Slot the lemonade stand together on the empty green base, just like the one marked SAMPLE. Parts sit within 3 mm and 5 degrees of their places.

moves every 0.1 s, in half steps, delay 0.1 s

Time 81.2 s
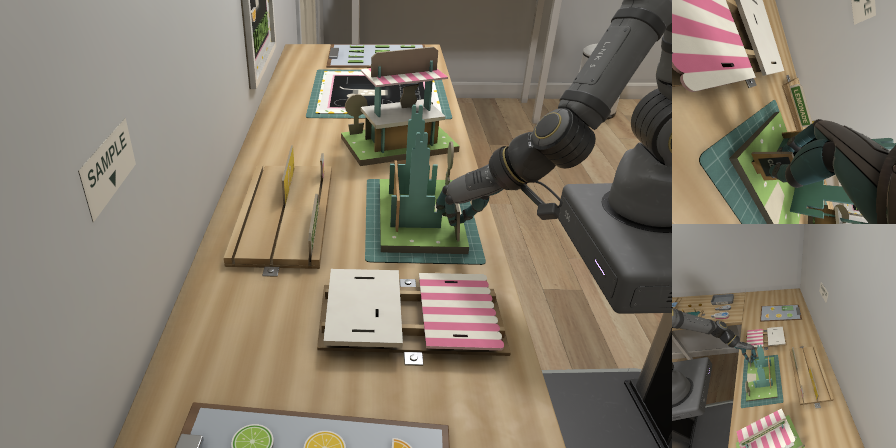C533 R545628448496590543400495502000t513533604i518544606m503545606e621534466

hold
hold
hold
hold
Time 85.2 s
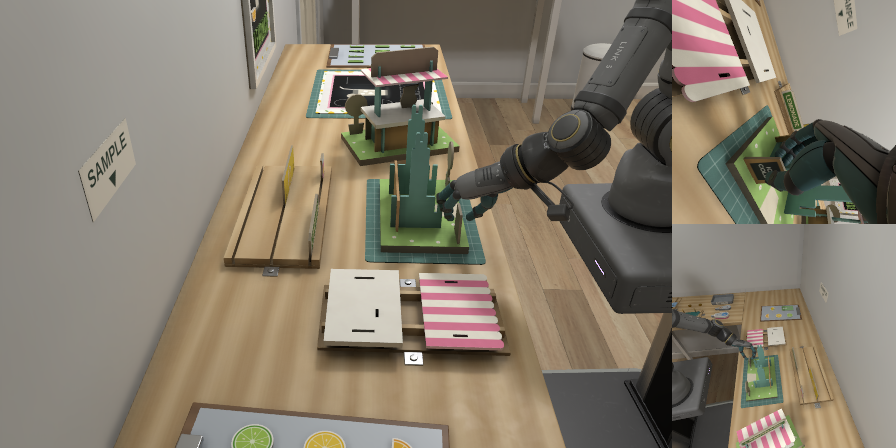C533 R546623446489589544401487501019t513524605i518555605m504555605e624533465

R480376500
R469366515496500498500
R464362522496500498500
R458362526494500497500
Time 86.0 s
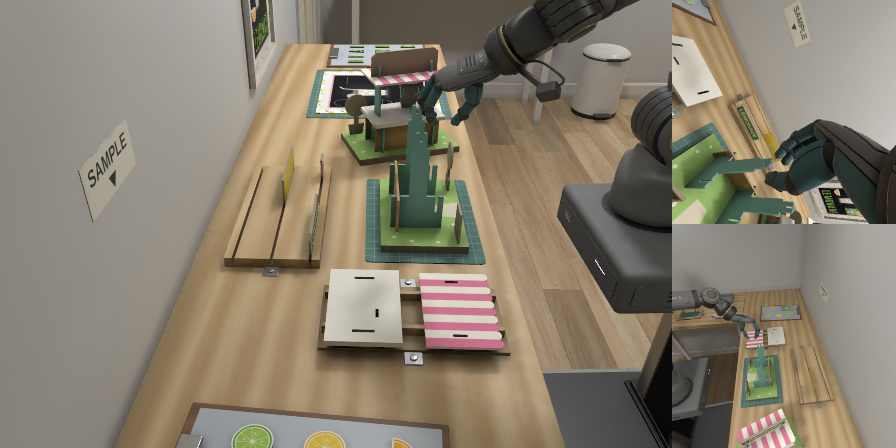C533 R535584451491592538401489502020t513523605i518555605m504556605e638533467

R389524573485500495500
R391554573485502495500
R391568573486502497500
R393572573486502497500
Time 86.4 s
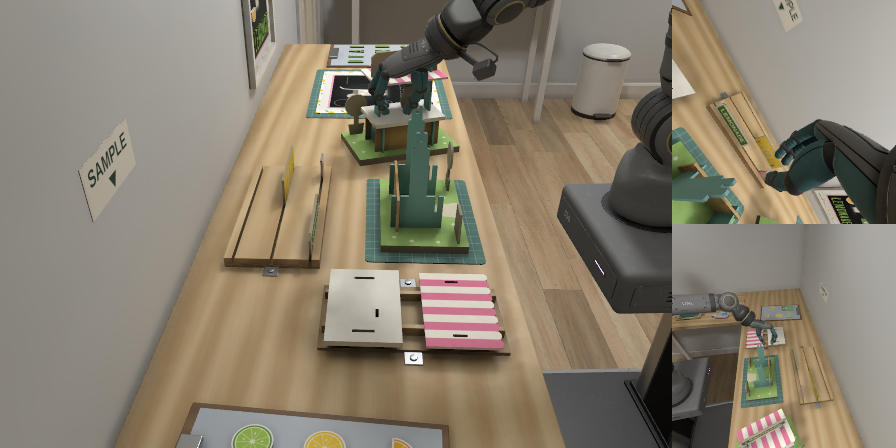C533 R518586462494595530400492503020t513523605i518555605m504556605e625533468

R392574571486500497500
R394576571485500495500e393540537
R394576571483500496500
R394576571483500496500
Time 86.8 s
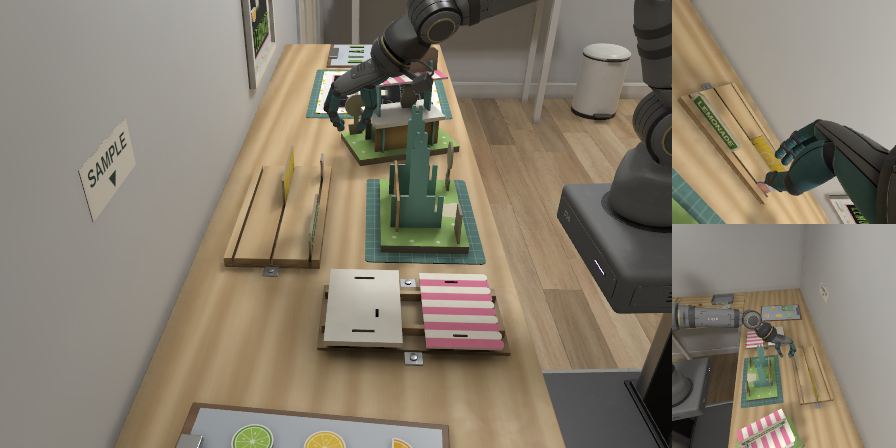C533 R501598473496597523400495504020t513523605i518555605m504556605e608537472

R392574571484500498500
R394574569486500497500
R400570564486500497500
R415560555488500497500
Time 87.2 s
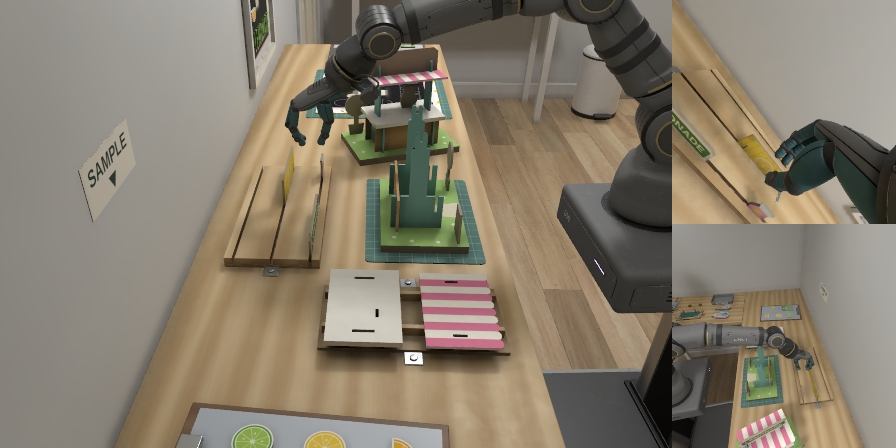C533 R485610484499599514400498505020t513523605i518555605m504556605e591549480

R436548543490502499500
R460530526
hold
hold
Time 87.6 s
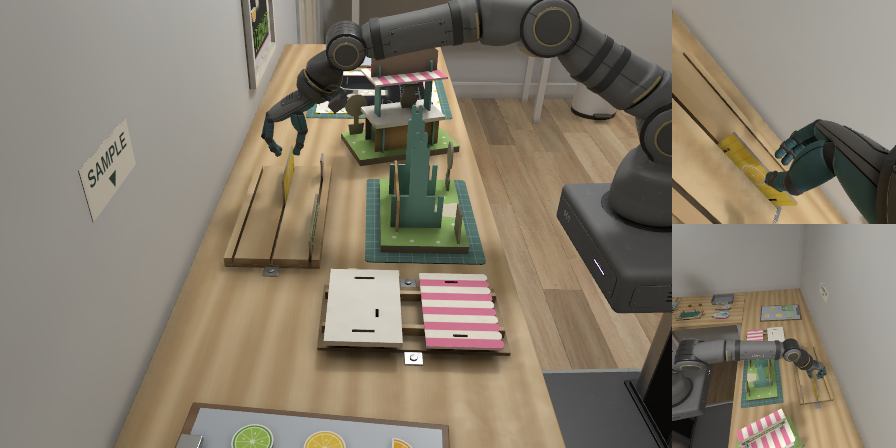C533 R475617491500600509400499505020t513523605i518555605m504556605e579563485

hold
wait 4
R502498498
hold
hold
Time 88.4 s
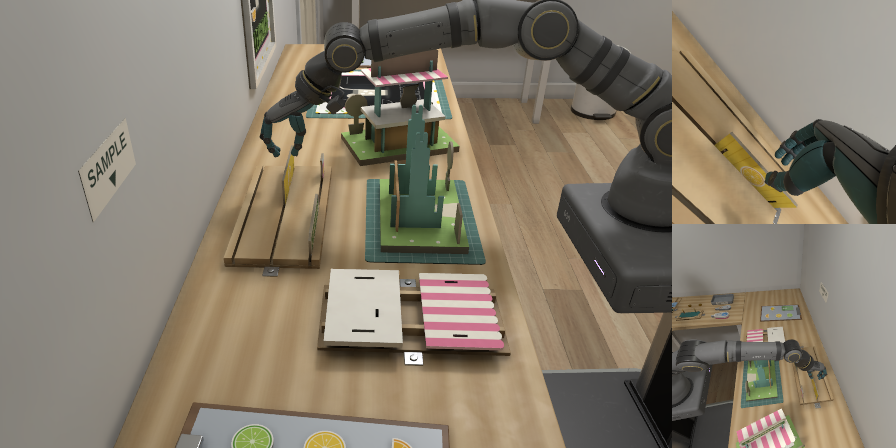C533 R474617491499600509400499505020t513523605i518555605m504556605e579564485

hold
hold
R500518502
R500538504498500498500t500503500i500498500m500497500
R501554506t500505499i500499500m500499500
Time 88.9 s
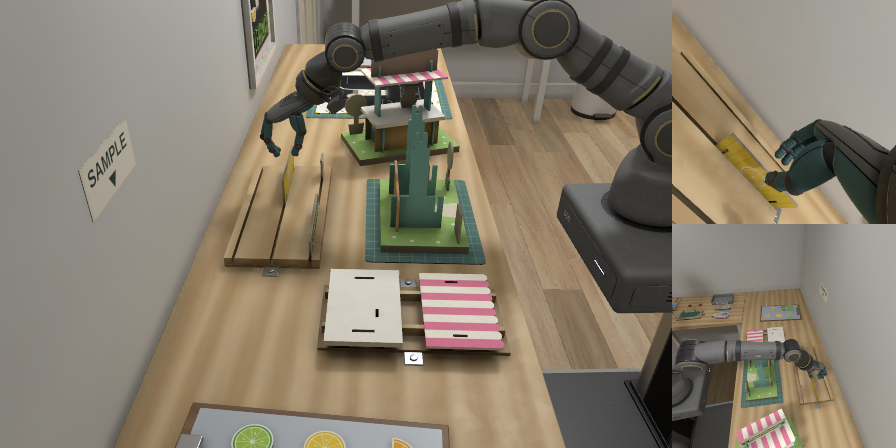C533 R474618491499600509400499505020t513523605i518555605m504556605e579564485

R501556506t501509498i500496499m500497499
R501540506t500501500i500501500m500499500
Rt500503499i500498499m500498499
Rt499496501i500500501m500499500
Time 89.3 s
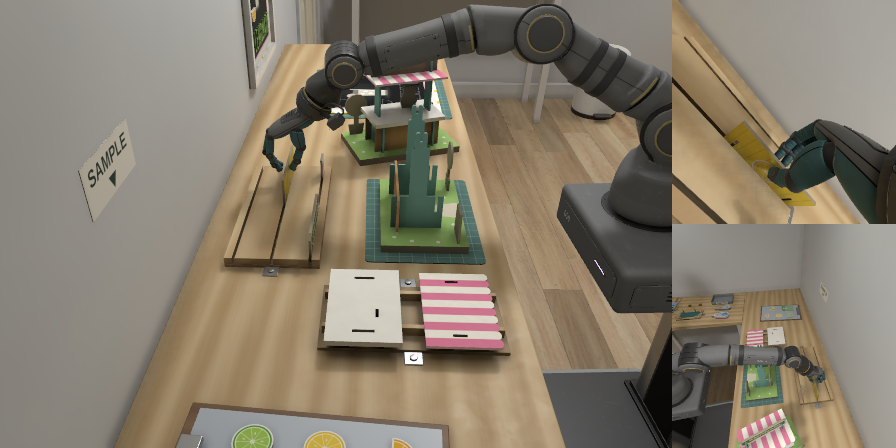C533 R474626492500600508400500505011t513530604i518553605m504553605e578566485

Rt500501500
Rt500504499i500498500m500499500
R500500500t500503500i500497500m500496500
Rt500503501i500495500
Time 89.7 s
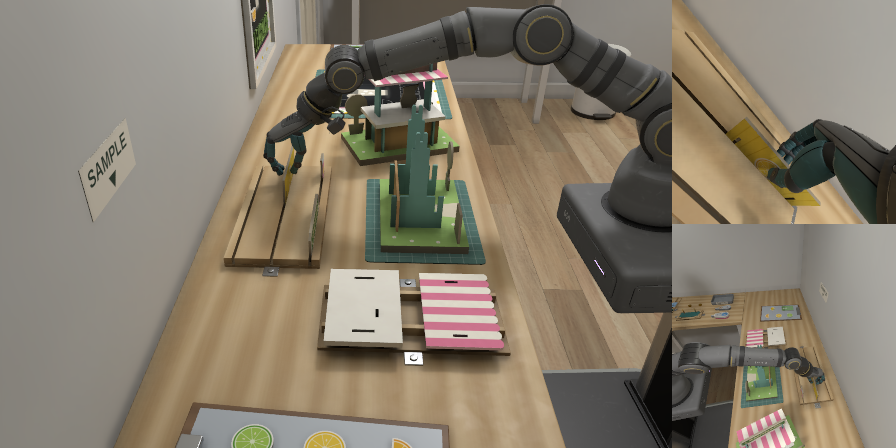C533 R474627492500600508400500506011t513529604i518552605m504552605e578566486

Rm500496500
Rt500503500i500495500m500496500
Rt500505500i500495500m500496500
Rt500505500i500495500m500496500
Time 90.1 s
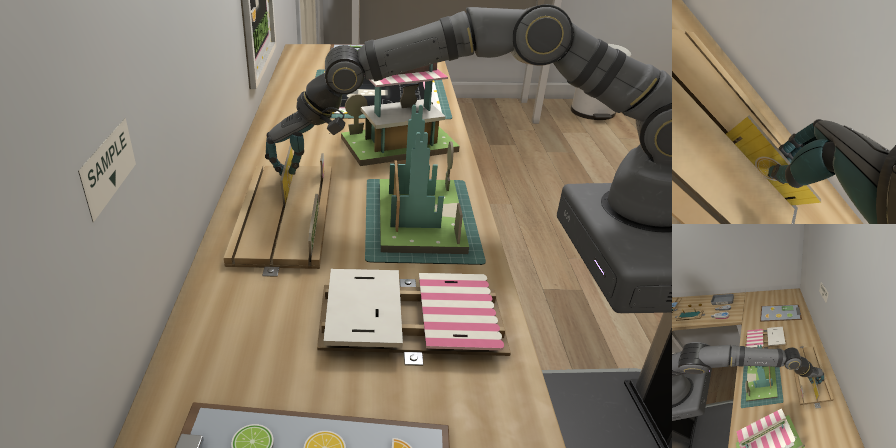C533 R474627492500600508400500505003t513532605i518548605m504548605e578566486

Rt500503499i500498499m500500499
Rt500507497i500496498m500499499
Rt501511495i499494497m500498498
Rt501511495
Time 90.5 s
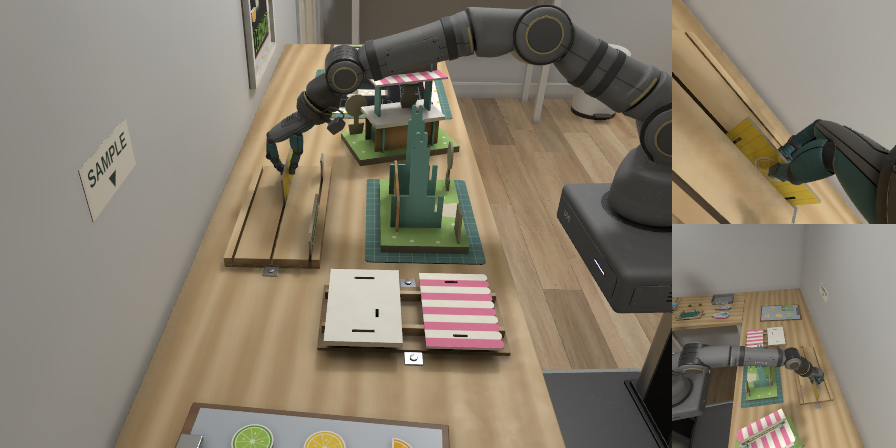C533 R474627492500600508400500505001t513533605i518546606m504547605e578566486

Rt501511496i499493497m500496499
Rm500496499
R500500500
hold
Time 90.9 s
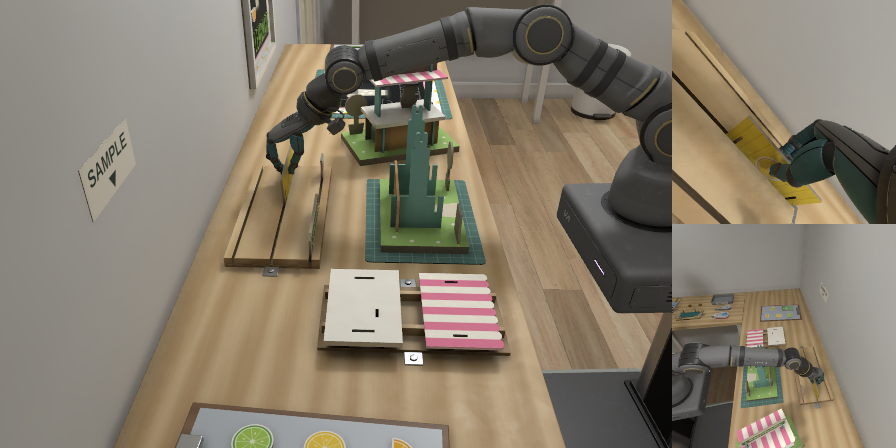C533 R474627492500600508400500505000t513534604i517546605m504546605e578566486

R500502500
hold
R500502502
hold
R500498502
R500482502
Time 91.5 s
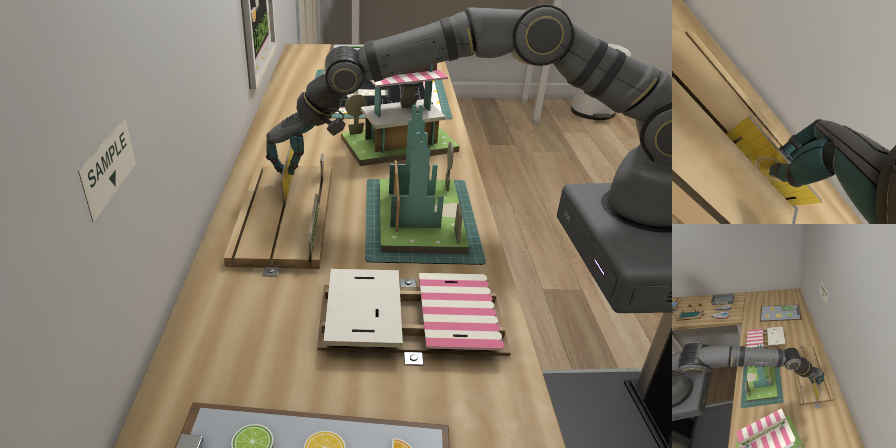C533 R474628492500600508400500505000t513534604i517545605m504546605e578566486

R500462500
R500434500
R500414500
R500414500
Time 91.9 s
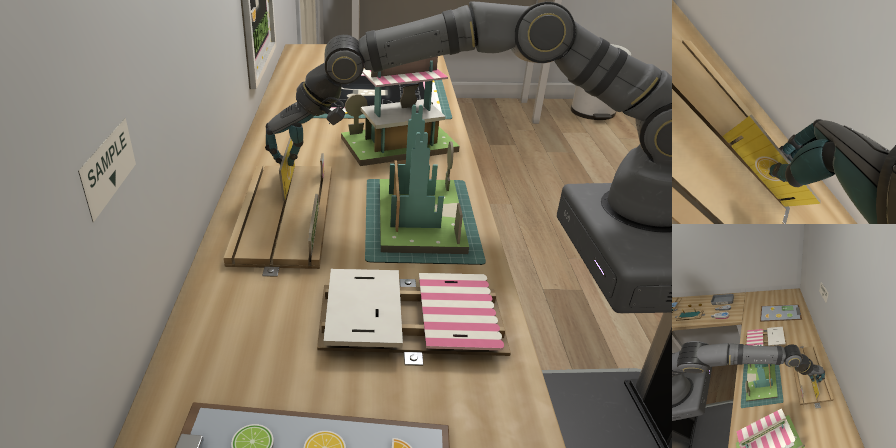C533 R474621492500600508400500506000t513534604i517546605m504546605e578565485

R500426500
R502452500
hold
hold
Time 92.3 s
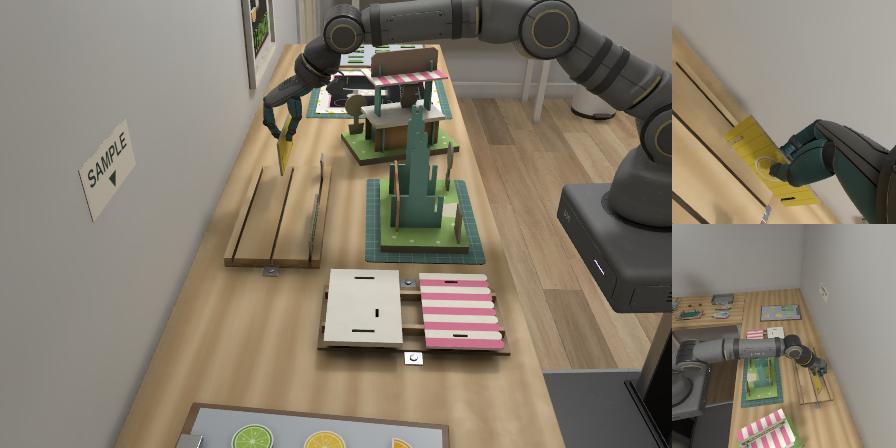C533 R474610492500600508400500506000t513534604i517546605m504546605e579564484

hold
hold
R504482500
R510458497
R518422494
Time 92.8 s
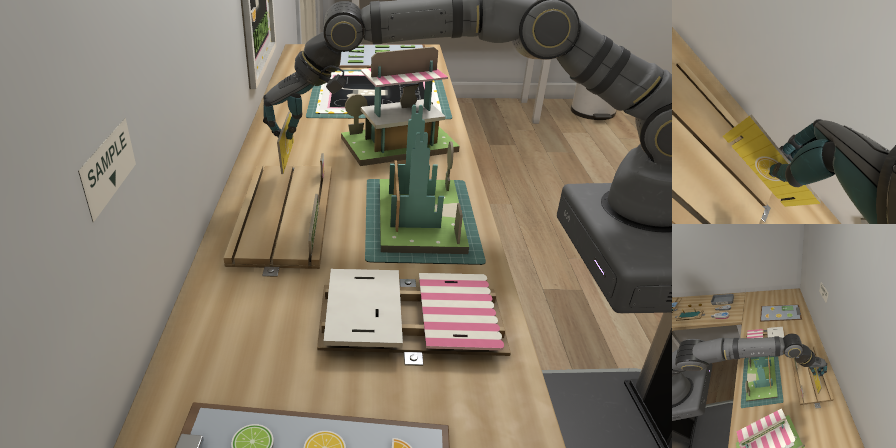C533 R475609492500600508400500505000t513534604i517546605m504546605e579563484

R527394491
R531374491
R535362488502498500500
R537358488
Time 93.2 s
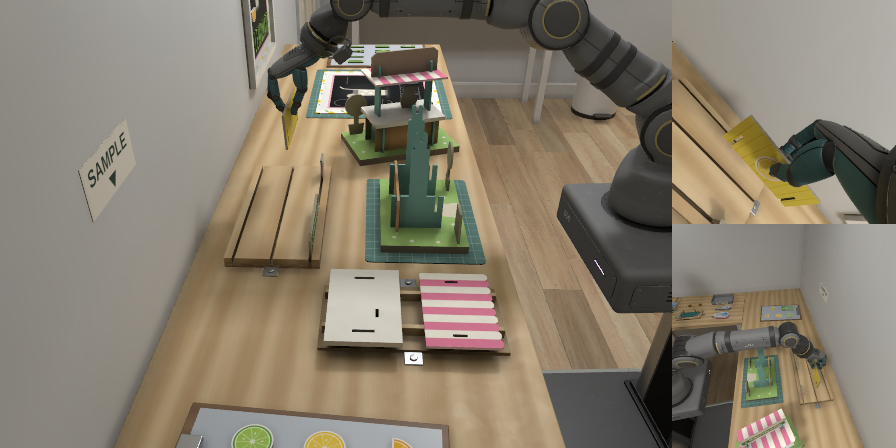C533 R478595491500600508400500506000t513534604i517546605m504546605e582559483

R541358486
R557368482500500502500
R574382477
R594412471500500502500
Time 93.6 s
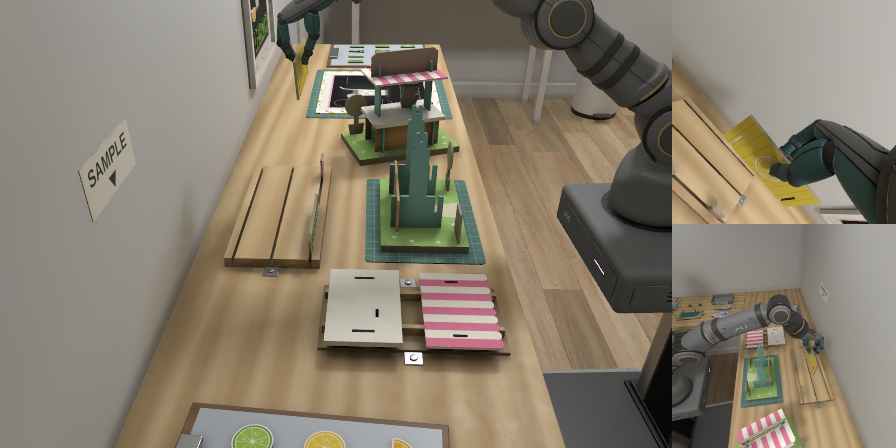C533 R484572488500600509400499505000t513534604i517546605m504546605e582558480

R607442465500500502500
R619476460500500502500
R628498457500500504500
R636514454
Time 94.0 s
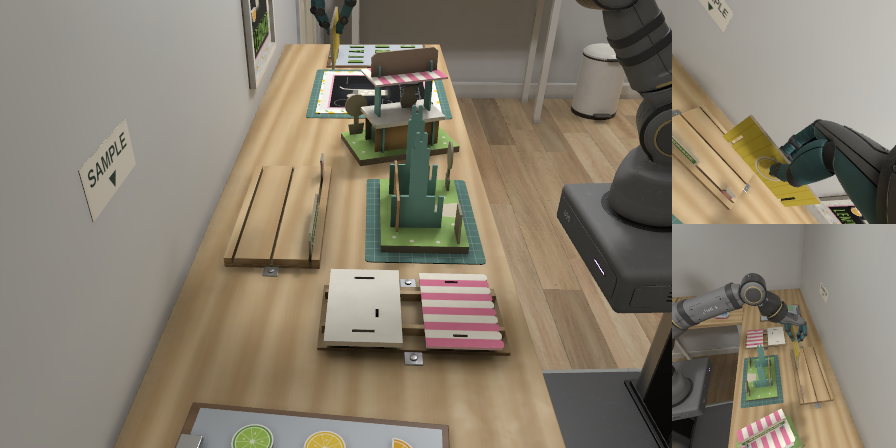C533 R500561483498600509400497504000t513534604i517546605m504546605e601542479

R640522454502500502500
R636534456502500502500
R631548459m500496498
R611574465e622508436
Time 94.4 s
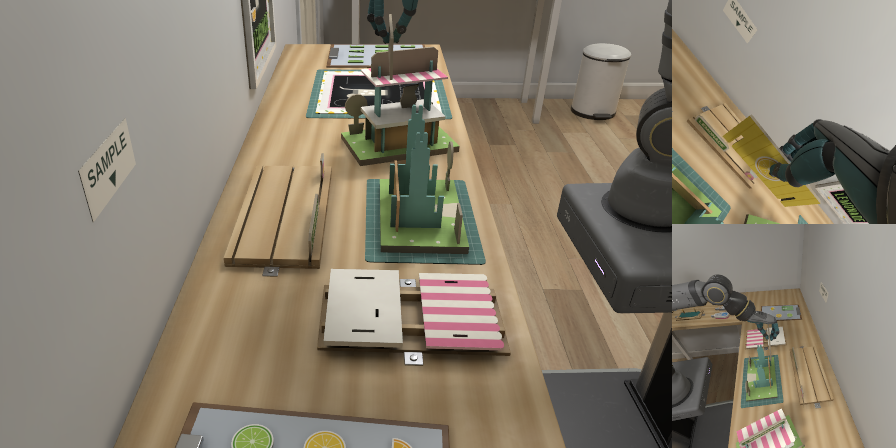C533 R521563475495599511400494504000t513534604i517546605m504546605e627533469

R586602471500500500500
R555626483
R529640491
R512644499
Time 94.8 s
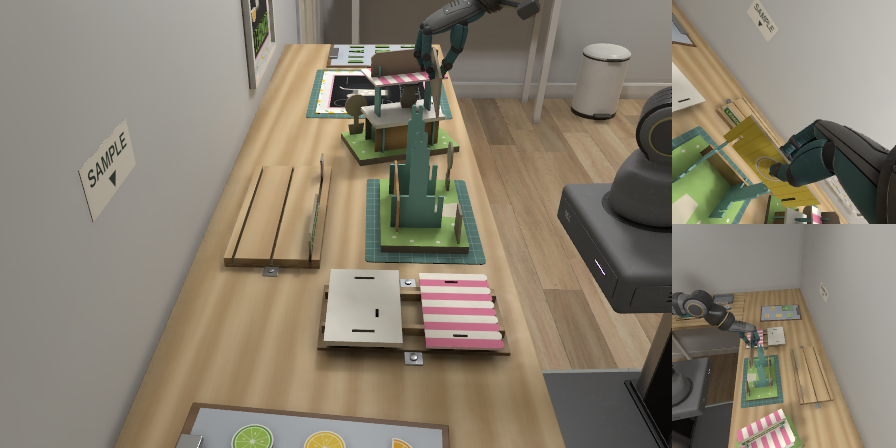C533 R537577469494599511400493504000t513534604i517546605m503546605e644534460

R504642500
R500626500
R500600500
R500566502
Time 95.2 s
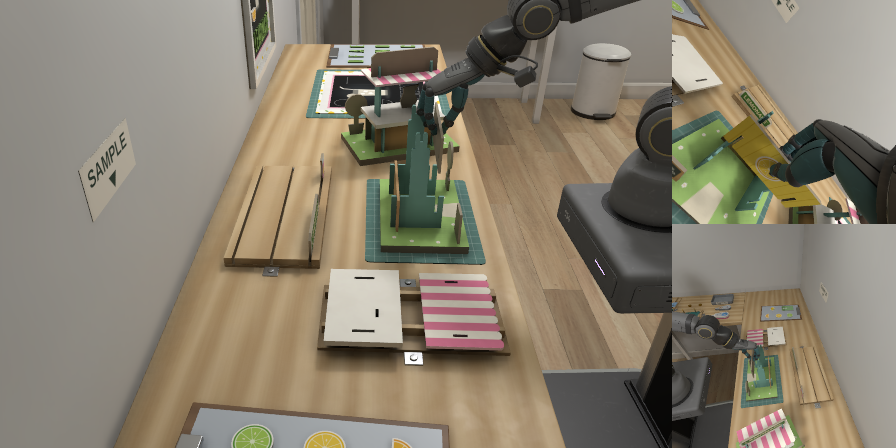C533 R539600469494599511400494504000t513534604i517546605m503546605e643534460

hold
hold
R498502500
R498500500
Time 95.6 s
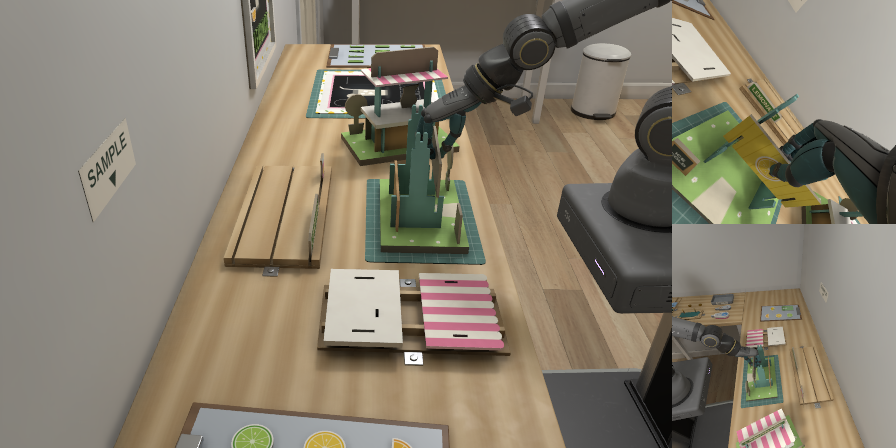C533 R539608469494599511400494504000t513534604i517546605m503546605e640533461

hold
hold
hold
R498500502
R496500502
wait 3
